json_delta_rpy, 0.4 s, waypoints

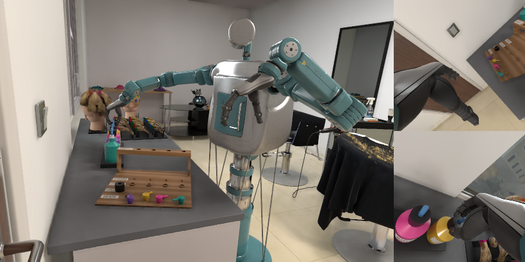R 508 -523 153, 0 0 -100, 69 -72 0, 26, tips 15 26 124, 25 66 125, 6 68 125. L 438 380 339, 0 0 -100, -97 26 0, 96, tips 15 12 123, 21 -106 124, 4 -106 125. Base. Camera 976 883 476, -58 -78 -24, -81 59 6

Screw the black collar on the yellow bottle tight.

{"right": {"position": {"x": -0.6, "y": -0.7, "z": -0.1}, "rotation": {"roll": 0.2, "pitch": 0.0, "yaw": -52.3}, "grip": 0.12, "thumb": {"thumb_x": 1.8, "thumb_y": 23.7, "thumb_z": -7.1}, "index": {"index_x": -2.0, "index_y": -11.2, "index_z": -3.9}, "middle": {"middle_x": -0.5, "middle_y": -13.3, "middle_z": -5.3}}, "left": {"position": {"x": -0.1, "y": 0.3, "z": 0.1}}}
